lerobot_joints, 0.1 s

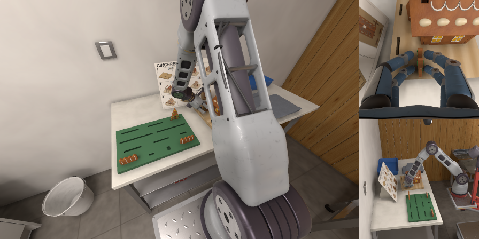R joints 5 39 113 -69 49 -130, 792 -220 51, 1 -71 -71, -100 -3 2, 19, tips 19 -18 147, 18 18 147, -18 18 147, -18 -18 147. Torso joints 406. Base. Camera 290 159 531, 67 -27 -69, -38 -93 0
{"j1.pos": 4.8, "j2.pos": 38.6, "j3.pos": 113.3, "j4.pos": -68.6, "j5.pos": 49.0, "j6.pos": -130.1, "grip.pos": 15, "thumb_x.pos": 18.8, "thumb_y.pos": -17.6, "thumb_z.pos": 146.6, "index_x.pos": 18.4, "index_y.pos": 17.8, "index_z.pos": 146.6, "middle_x.pos": -18.4, "middle_y.pos": 18.0, "middle_z.pos": 146.5, "ring_x.pos": -18.4, "ring_y.pos": -17.6, "ring_z.pos": 147.0, "t1.pos": 405.6, "forward.pos": 0.0, "left.pos": 0.0, "turn_left.pos": 0.0}

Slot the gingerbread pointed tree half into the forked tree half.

{"j1.pos": 4.8, "j2.pos": 36.6, "j3.pos": 113.2, "j4.pos": -67.0, "j5.pos": 49.8, "j6.pos": -132.5, "grip.pos": 15, "thumb_x.pos": 18.8, "thumb_y.pos": -17.0, "thumb_z.pos": 146.6, "index_x.pos": 18.4, "index_y.pos": 17.3, "index_z.pos": 146.5, "middle_x.pos": -18.4, "middle_y.pos": 18.0, "middle_z.pos": 146.5, "ring_x.pos": -18.4, "ring_y.pos": -17.7, "ring_z.pos": 147.0, "t1.pos": 405.7, "forward.pos": -0.1, "left.pos": 0.0, "turn_left.pos": 0.0}
